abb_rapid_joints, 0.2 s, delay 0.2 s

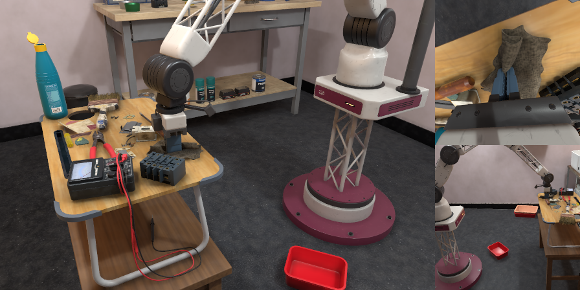R joints -14 36 21 79 0 44 21, 966 234 729, 0 0 -100, 12 99 0, 4. Camera 1232 986 1155, -41 -78 -47, -88 47 0
MoveAbsJ [-13.9,36.3,20.9,79.4,-0.1,43.6,20.9], vmax, fine, tool0;
g_MoveTo 3.9;

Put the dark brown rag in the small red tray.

MoveAbsJ [-14.5,36.8,20.8,78.8,-0.1,43.6,21.4], vmax, fine, tool0;
g_MoveTo 0.0;
